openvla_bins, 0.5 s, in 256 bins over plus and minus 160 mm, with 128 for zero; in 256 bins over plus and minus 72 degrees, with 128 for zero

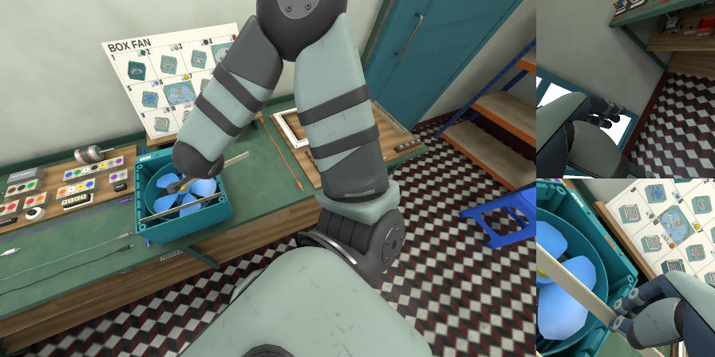R -180 -22 550, -4 48 87, -43 -80 42, 0, tips 12 36 103, 20 43 106, 5 45 105, -8 36 47. L -494 592 176, 0 54 84, 100 -5 4, 81, tips 13 10 103, 18 -89 104, 3 -89 105, -11 -90 102. Base. Head -43 57. Camera 638, 0 -54 -84

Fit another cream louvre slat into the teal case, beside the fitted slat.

56 166 113 131 128 132 0 128 128 128 128 128 128 128 128 128 128 128 128 127 129 128 128 128 128 255 128 128 128 128 128 128 128 128 128 128 128 128 128 128 128 128 128
